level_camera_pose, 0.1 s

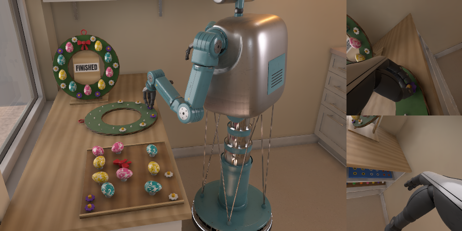R 126 517 1809, 0 100 0, -77 0 64, 96, tips 15 -12 123, 21 106 124, 4 106 125. L -134 682 1508, 0 100 0, 55 0 -83, 10, tips 15 -32 125, 24 -58 126, 6 -56 124. Base. Camera 719, 0 44 90, 100 1 0
R531629702500600500423500564096t500500500i500500500m500500500 L467671627500600500555500417010t500500500i500500500m500500500 B500500500

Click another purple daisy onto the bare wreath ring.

L467673627500600500555500417000t501491498i499504499
